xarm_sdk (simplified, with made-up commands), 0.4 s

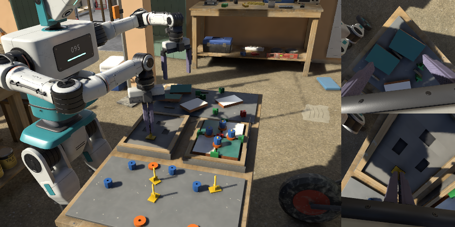R 453 -8 65, 8 -10 -99, 79 61 0, 4. L 376 411 126, 0 0 -100, 50 87 0, 128. Camera 969 -827 659, -40 78 -48, 90 44 -4
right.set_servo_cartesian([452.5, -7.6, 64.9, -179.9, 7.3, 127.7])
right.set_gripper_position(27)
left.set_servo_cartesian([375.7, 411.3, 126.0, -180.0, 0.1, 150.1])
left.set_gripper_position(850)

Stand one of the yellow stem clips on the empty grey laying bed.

right.set_servo_cartesian([452.9, -8.0, 61.3, -179.8, 4.8, 127.7])
right.set_gripper_position(0)
left.set_servo_cartesian([375.6, 411.0, 126.3, -180.0, 0.1, 150.1])
